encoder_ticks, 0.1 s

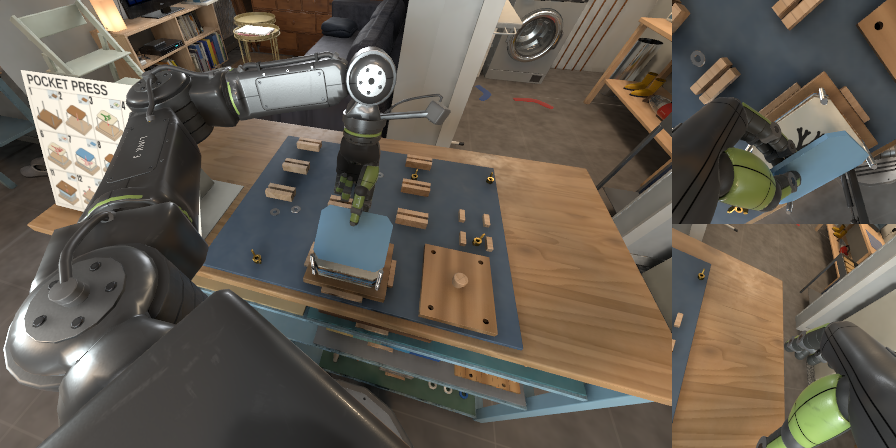R joints 114 44 -77 111 83 -97 65, 457 -158 296, 0 0 -100, 100 0 0, 96, tips 15 -12 123, 21 106 124, 4 106 125, -13 107 122, -28 104 102. L joints 93 56 -83 110 108 -103 79, 346 207 129, -72 -27 -64, -59 -25 77, 0, tips 15 -38 124, 24 -53 125, 7 -53 125, -10 -43 55, -22 -42 51. Torso joints 319. Base. Head 38 50. Camera 83 47 483, 50 39 -77, 61 -79 0
3345,2554,1177,3306,2990,942,2782,96,15,-12,123,21,106,124,4,106,125,-13,107,122,-28,104,102,3108,2684,1105,3302,3273,880,2943,0,15,-38,124,24,-53,125,7,-53,125,-10,-43,55,-22,-42,51,319,0,0,2048,2476,2620

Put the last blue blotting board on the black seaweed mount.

3344,2555,1177,3308,2989,943,2783,96,15,-12,123,21,106,124,4,106,125,-13,107,122,-28,104,102,3095,2692,1094,3322,3259,903,2949,0,16,-50,120,22,-46,122,6,-47,122,-11,-42,56,-22,-42,50,320,0,0,2048,2476,2620
